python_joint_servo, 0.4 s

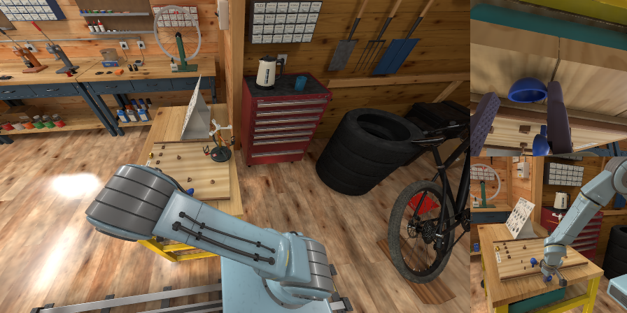R joints -76 48 -15 107 -19 22 49, 327 450 21, 29 -1 -96, -39 91 -12, 53. Torso joints 583. Base. Camera 18 176 709, 67 -8 -74, -11 -99 0
arm.servo_j([-1.322, 0.843, -0.264, 1.872, -0.326, 0.391, 0.850])
arm.gripper.move(0.053)
torso.move(0.583)
base.move(0.000, 0.000, 0.000)

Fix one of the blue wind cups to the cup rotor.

arm.servo_j([-1.320, 0.845, -0.264, 1.872, -0.326, 0.388, 0.850])
arm.gripper.move(0.013)
